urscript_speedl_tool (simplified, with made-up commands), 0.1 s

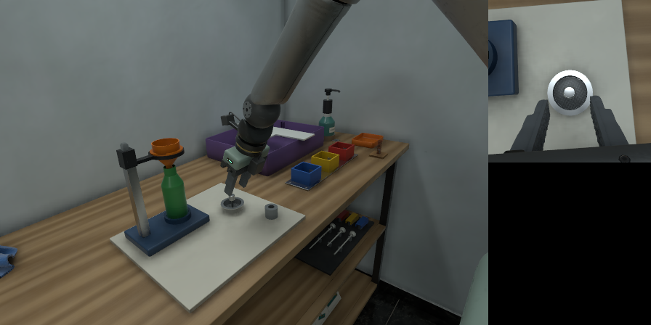R -41 334 655, -31 91 27, 67 0 74, 42. Base. Camera 418, -2 38 92, 100 6 0

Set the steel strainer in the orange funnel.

speedl(in_tool([-0.005, -0.004, 0.102, 0.00, 0.00, 0.00]), a=5)
rq_move(157)
set_base([0.000, 0.000, 0.00])
